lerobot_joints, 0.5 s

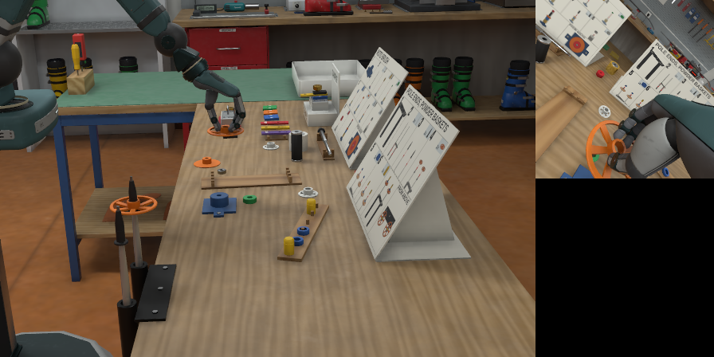R joints 3 22 120 1 0, 582 -16 187, 0 0 -100, 100 -7 0, 17, tips 15 30 124, 24 62 125, 6 62 125. Torso joints 618. Base. Camera 644 -1673 631, 2 94 -33, 100 -3 -2
{"j1.pos": 3.4, "j2.pos": 21.9, "j3.pos": 120.3, "j4.pos": 0.6, "j5.pos": 0.5, "grip.pos": 17, "thumb_x.pos": 15.2, "thumb_y.pos": 30.4, "thumb_z.pos": 124.0, "index_x.pos": 24.1, "index_y.pos": 62.2, "index_z.pos": 124.9, "middle_x.pos": 6.3, "middle_y.pos": 61.8, "middle_z.pos": 125.1, "t1.pos": 617.9, "forward.pos": 0.0, "left.pos": 0.0, "turn_left.pos": 0.0}

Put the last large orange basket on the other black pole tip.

{"j1.pos": 17.4, "j2.pos": 16.7, "j3.pos": 122.6, "j4.pos": 3.8, "j5.pos": 0.0, "grip.pos": 2, "thumb_x.pos": 16.2, "thumb_y.pos": 42.7, "thumb_z.pos": 120.5, "index_x.pos": 23.1, "index_y.pos": 56.5, "index_z.pos": 123.1, "middle_x.pos": 6.1, "middle_y.pos": 55.9, "middle_z.pos": 122.9, "t1.pos": 617.9, "forward.pos": 0.0, "left.pos": 0.0, "turn_left.pos": 0.0}
